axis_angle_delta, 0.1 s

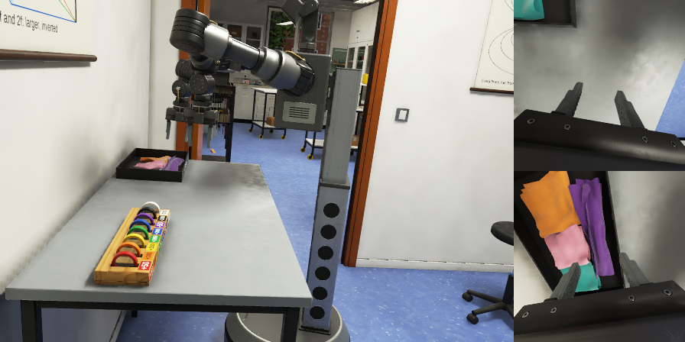R 557 -5 142, 8 2 -100, -97 -24 -8, 67. L 381 258 182, 0 0 -100, -100 -5 0, 56. Base. Camera -24 1655 464, 13 -96 -25, -98 -16 9

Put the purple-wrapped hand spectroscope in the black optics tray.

right position: -0.2 -0.2 0.2; rotation: 0.23 0.97 0.01 0.4
left position: 0.0 0.0 0.0
base: 0.0 0.0 0.0
